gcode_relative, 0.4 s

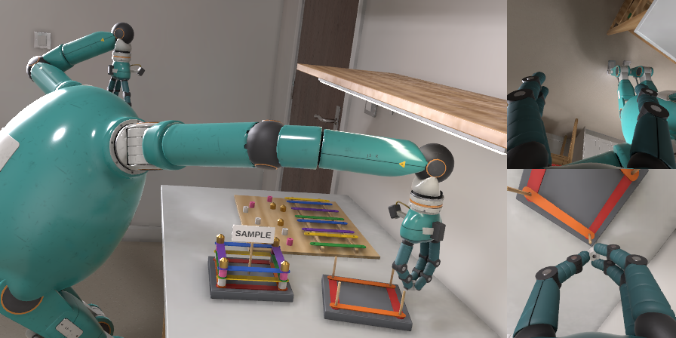R 405 -752 103, 5 1 -100, 100 -4 5, 2, tips 0 -10 144, 12 11 147, -12 7 145. L 264 390 236, 0 -1 -100, 0 -100 1, 126, tips 0 75 145, 12 -74 147, -12 -74 147. Base. Camera -433 -1338 537, 58 78 -25, 82 -57 11

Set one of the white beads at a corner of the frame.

T1 G91 G1 X-1.0 Y-2.8 Z-1.9 A0.0 B0.1 C-0.3 S0.4
